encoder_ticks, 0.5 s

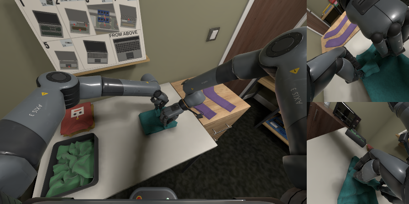R joints 103 41 -136 86 -156 -46 -129, 473 -72 64, -5 24 -97, -24 94 25, 2, tips 16 36 124, 24 54 125, 6 55 126, -13 49 121. L joints 81 31 -94 81 91 -42 -8, 590 -38 60, -5 22 -97, -29 93 22, 1, tips 16 -31 123, 24 -48 124, 6 -48 125, -13 -48 121. Torso joints 736. Base. Head 0 49. Camera 129 0 638, 66 0 -75, 0 -100 0
3214,2517,501,3029,275,1525,584,2,16,36,124,24,54,125,6,55,126,-13,49,121,2966,2399,978,2967,3086,1565,1954,1,16,-31,123,24,-48,124,6,-48,125,-13,-48,121,736,0,0,2048,2048,2602

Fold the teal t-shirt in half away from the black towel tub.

3182,2518,511,3001,272,1504,571,0,22,74,105,22,32,115,6,40,118,-13,47,121,2956,2370,984,2925,3101,1552,1935,0,21,-65,108,21,-27,114,6,-37,119,-12,-48,121,736,0,0,2048,2049,2602
